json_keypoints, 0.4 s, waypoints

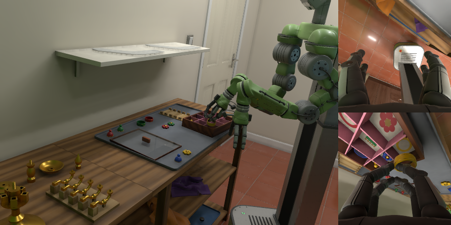R 479 -24 101, 51 -5 -86, -24 95 -20, 0, tips 18 -6 147, 18 8 147, -18 5 146, -18 -6 145. L 363 218 86, 0 0 -100, 0 -100 0, 126, tips 18 74 147, 18 -74 147, -18 -74 147, -18 74 147. Base. Camera 688 1586 657, 1 -95 -33, -99 -4 11
{"right": {"points": [417.3, -17.5, 203.9, 481.4, -33.5, 103.2, 476.6, -14.5, 99.1], "thumb": [18.4, -6.3, 146.7], "index": [18.4, 7.7, 146.8], "middle": [-18.4, 4.7, 145.7], "ring": [-18.4, -6.2, 145.5]}, "left": {"points": [362.8, 217.9, 205.8, 362.6, 144.9, 85.8, 362.6, 291.0, 85.8], "thumb": [18.4, 74.0, 146.6], "index": [18.4, -74.1, 146.5], "middle": [-18.4, -74.1, 146.5], "ring": [-18.4, 74.1, 146.5]}, "base": [0.0, 0.0, 0.000]}

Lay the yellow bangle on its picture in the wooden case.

{"right": {"points": [413.4, -17.4, 203.2, 476.8, -34.1, 102.2, 472.0, -14.9, 98.0], "thumb": [18.4, 4.9, 141.4], "index": [18.4, -10.7, 137.9], "middle": [-18.4, -9.7, 138.3], "ring": [-18.4, 7.2, 139.1]}, "left": {"points": [363.3, 218.1, 205.6, 363.1, 145.1, 85.5, 363.1, 291.2, 85.6]}, "base": [0.0, -0.1, 0.000]}
